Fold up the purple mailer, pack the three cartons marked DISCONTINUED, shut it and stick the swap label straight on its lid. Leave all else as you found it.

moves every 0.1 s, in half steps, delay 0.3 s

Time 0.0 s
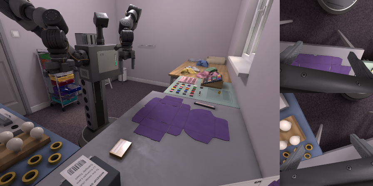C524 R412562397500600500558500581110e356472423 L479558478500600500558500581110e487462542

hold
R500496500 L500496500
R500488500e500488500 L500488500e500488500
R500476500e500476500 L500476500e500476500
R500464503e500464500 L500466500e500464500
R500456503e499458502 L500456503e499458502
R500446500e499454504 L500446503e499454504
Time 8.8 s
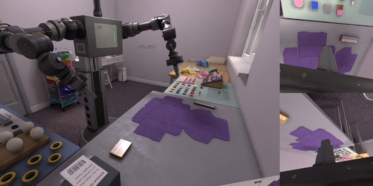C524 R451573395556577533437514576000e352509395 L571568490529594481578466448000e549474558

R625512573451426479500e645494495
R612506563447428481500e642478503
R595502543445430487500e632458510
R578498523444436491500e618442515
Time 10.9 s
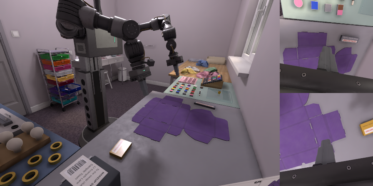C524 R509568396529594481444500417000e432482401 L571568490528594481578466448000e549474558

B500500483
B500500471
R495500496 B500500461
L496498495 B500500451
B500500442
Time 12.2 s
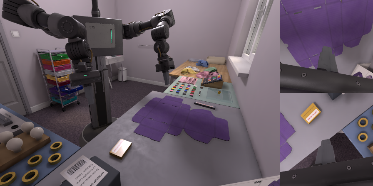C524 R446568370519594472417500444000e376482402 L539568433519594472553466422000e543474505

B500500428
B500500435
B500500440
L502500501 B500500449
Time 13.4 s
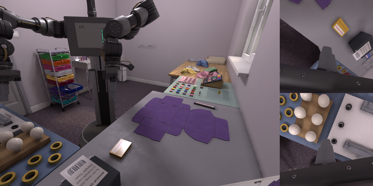C524 R359568373504594466401501490000e313482434 L471568386504594466510466407000e509474446

B551500501
B553500501
R502498501 B547500501
B537500501
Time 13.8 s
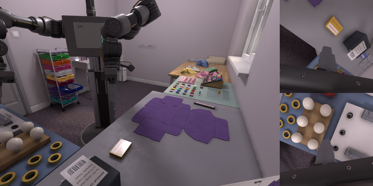C524 R360568361504594466401500490000e314482422 L472567374504594466510465407000e510474434

B522500500
B509500501
B501500507
B499500517
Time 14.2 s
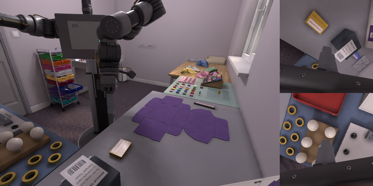C524 R362569339504594466401500489000e316482400 L475569352504594467511466406000e512474413

B499500528
R505502496 L507504498 B500500537
R505502496 B500500547
B500500554
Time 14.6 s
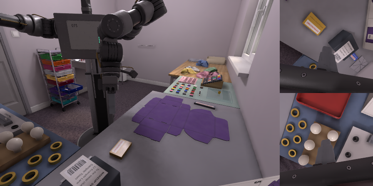C524 R368568338505594466401501486000e321482396 L479567354505594466513466407000e516474417

R502498504499498502500 L502498504 B500500562
B500500567
B499500573
R503500500 L502500501 B500500577
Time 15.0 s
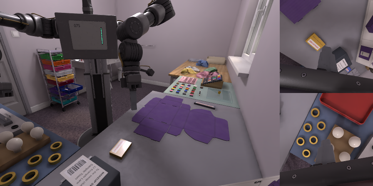C524 R390568333509594467403501474000e335482386 L499568363509594467525466409000e526474430

B500500581
B500500581
B500500583
B500500580
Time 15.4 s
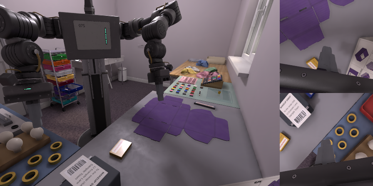C524 R429568333516594470412500453000e364482373 L529568386516594470544466417000e541474456

B500500579
B500500574
B500500569
B500500564
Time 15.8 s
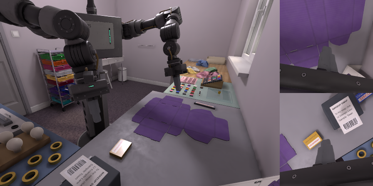C524 R472568342523594474425500433000e399482366 L556568418523594475563466430000e551474489

B500500556
R497498498 B500500548
L498500496 B500500539
R497500498 B500500530
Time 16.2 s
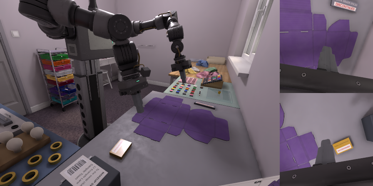C524 R506568358527594479441500419000e429482366 L572568450527594480576466444000e552474518

B500500520
R497500498 B500500509
L498498496
hold
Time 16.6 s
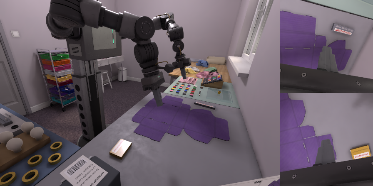C524 R523568371530594483451500413000e447482369 L578568470530594483582466454000e550474535

hold
R500500500
hold
hold
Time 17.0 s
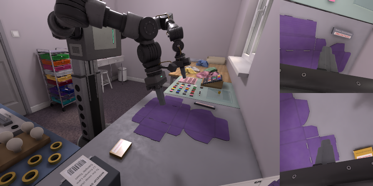C524 R525568372530594484453500412000e449482370 L578568472530594484583466455000e550474537

hold
R506550499 L503550500
R510598500 L509598502
R514620498500498500500 L513620500
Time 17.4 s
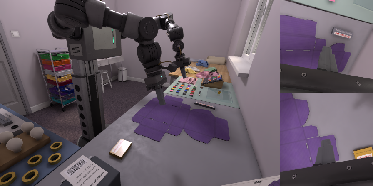C524 R525568372530594484453500412000e449482370 L579568472530594484583466455000e550474537

R518608496 L515608496e503586485
R514594498 L512594497498498499500
R511584496 L511582498
R514572495 L512572497
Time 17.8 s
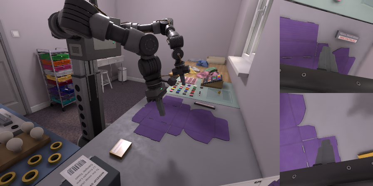C524 R527584372530594484453500412000e452492371 L580584472530594484583466455000e551486535

R516566492 L515564493
R515552493 L512552494500500500500
R508540496 L508540496
R501524498 L504524498e495534496
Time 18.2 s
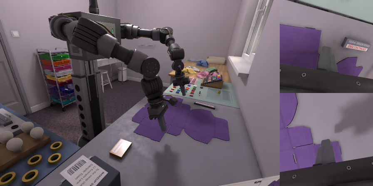C524 R531604371530594484453500412000e457508377 L583604471530594484583466456000e549504530

R500516500 L500516500
R500508500
hold
L500506500
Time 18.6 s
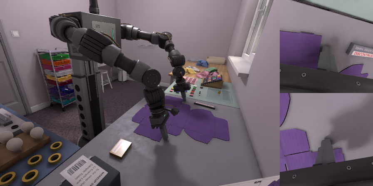C524 R532611370530594484453500412000e459512379 L585611470530594484583466456000e548509529

hold
R499508502 L499506502
R492506504 L492504504
R480504510 L482502511
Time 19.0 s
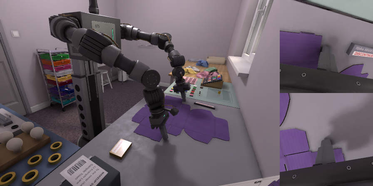C524 R532611370531594484453500412000e459513379 L585611470531594484583465456000e548510529

R462504521 L466500519
R443504530e471486471 L451500526
R428504537 L440500530
R421504539 L437502531
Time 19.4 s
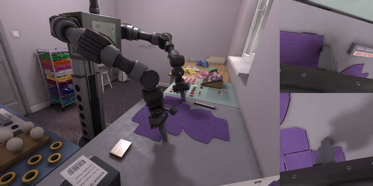C524 R531611371532593483453500412000e457512378 L583611471531594484583465456000e548510531

R421504539 L440502530
R428504537 L444502528
R441504529 L455500524
R455498521 L467496518
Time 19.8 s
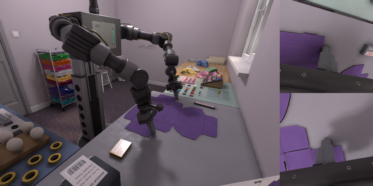C524 R515611379531594483453500412000e448509369 L570611478531594484583465456000e551509539

R473472513500504503500 L481466509502506501500e506472509
R491440506502508501500 L486436502498510503540e508448516
R494424515507504500500 L456426502485514507540
R481428533512500501500 L415440507473514510540
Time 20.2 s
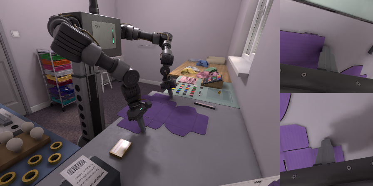C524 R506611384530594484453500412000e443509367 L563610482530594484583466456000e552509542

R464430558523496502500 L376454510464516511540
R449434582533494502500e455462474 L355464507457516511537e496532596
R433440605546490502500e440474470 L352480502458516506500e490562587
R427448615549488501500 L360492498460516500500e477592578
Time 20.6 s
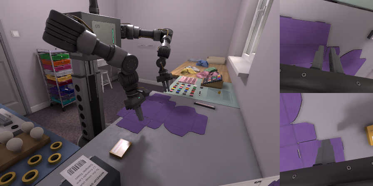C524 R503596389530595489451505413000e440501364 L550597483524592469580463452022e554501552

R449468579533492502500 L374498492465514497500
R481486533516496502500 L387498488468514496500
L403506480472512494500e428648567
L415520470474510491500e405664552
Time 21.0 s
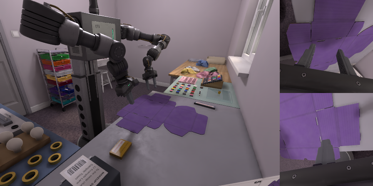C524 R490584410529594519457531415000e429495358 L520593484516580442575452455052e552512569

L425528460477508488510e387664531
L442542460484504488500e397634508
L462554460490502493500e425592487
L491560461e462548474
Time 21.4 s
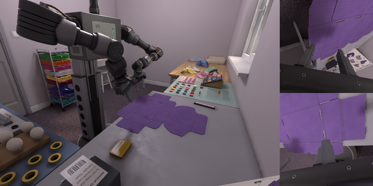C524 R489583411528593523457533416000e427496357 L501595479514567427569441459052e539540581

L513558462e490520470
L516540475e499506477
Le500502490
L500502500
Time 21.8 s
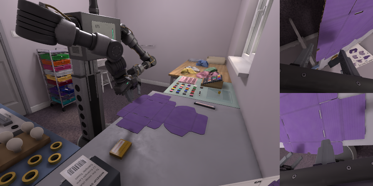C524 R489583411528593523457534416000e427496357 L495606470515562423566436461062e525560579

hold
L500502500
L501510488
L502520474
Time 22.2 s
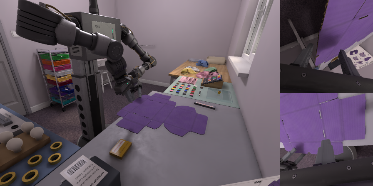C524 R489583411528593523457534416000e427496357 L496609468515562423566436461062e525561576

L500516473
L499504484500500500478
L496490495
L494478501500500500460
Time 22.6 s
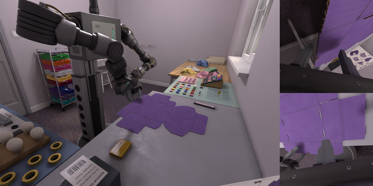C524 R489583411528593523457534416000e427496357 L496612464515562423566436461062e524562573

L496472502500500500460
L499472502500500500460
L504474498
L510474497500500500460
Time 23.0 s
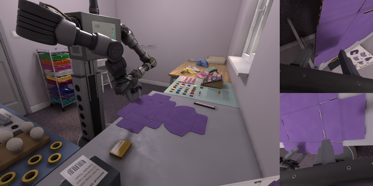C524 R489583411528593523457533416000e427496357 L495609464515562423566436461062e524562572

L514476495502500501460e527474490
L515478496504500505500e536462485
L514482495508500516500e555440473
L510486497515500526500e569418457
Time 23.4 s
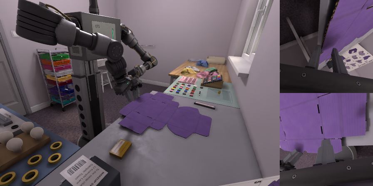C524 R489583411528593523457533416000e427496357 L497603463515562423567436461012e528558571

L511486498519500531500e570406445
L516490499523500539500
L517494497528502546500
L519494494532502548500
